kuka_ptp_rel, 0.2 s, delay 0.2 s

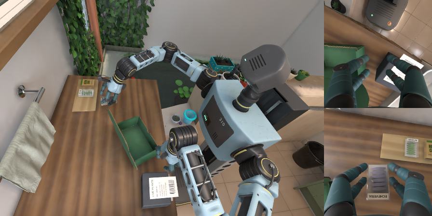R joints 96 58 -89 101 75 -71 128, 592 -265 115, 50 4 -87, 11 -99 2, 43, tips 18 -30 131, 19 30 131, -19 33 132, -19 -33 132. L joints 96 45 -79 128 102 -96 17, 349 102 126, 3 -6 -100, -39 92 -7, 37, tips 19 27 131, 19 -27 131, -19 -27 131, -19 26 131. Torso joints 594. Base. Camera 523 307 743, -27 -59 -76, -96 20 18

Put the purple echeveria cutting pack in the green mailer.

R: PTP_REL {A1 0.21, A2 -1.43, A3 1.53, A4 8.11, A5 -0.90, A6 -1.07, A7 6.50}
R: GRIP(43.3)
R: SET_middle({middle_x 0.0, middle_y -2.0, middle_z -1.0})
R: SET_ring({ring_x 0.0, ring_y 1.0, ring_z -0.5})
L: PTP_REL {A1 -0.05, A2 0.01, A3 -0.03, A4 -0.07, A5 -0.05, A6 0.02, A7 -0.08}
L: GRIP(37.3)
